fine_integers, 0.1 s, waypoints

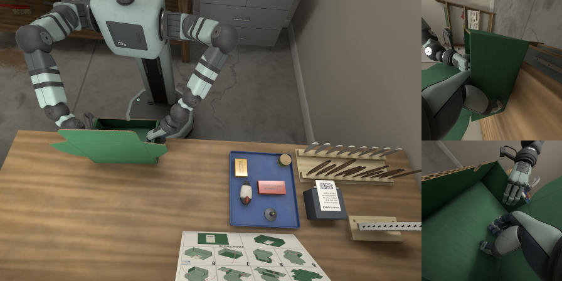R 552 18 834, 0 1 -100, 3 100 1, 27, tips 14 23 103, 17 62 104, 4 63 104, -10 66 102. L 542 173 852, 55 3 -83, -10 99 -3, 20, tips 13 -23 104, 17 -55 106, 3 -55 105, -11 -56 102. Base. Camera 857 368 1687, -41 3 -91, -9 99 7
55169,1785,83387,420,31412,189,2742,1364,2254,10290,1710,6167,10438,382,6345,10439,-1012,6568,10169,54161,17251,85178,-1400,25539,-44,1954,1252,-2317,10424,1730,-5539,10556,342,-5522,10523,-1050,-5599,10206,0,0,0

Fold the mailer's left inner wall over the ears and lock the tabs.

54890,1446,81646,418,31548,-116,3848,1259,1372,10463,1739,6517,10528,359,6429,10486,-1009,6573,10166,54317,17348,85368,-1405,26061,-24,1968,1244,-2147,10435,1824,-5474,10477,268,-5466,10462,-1047,-5566,10233,15,-22,4
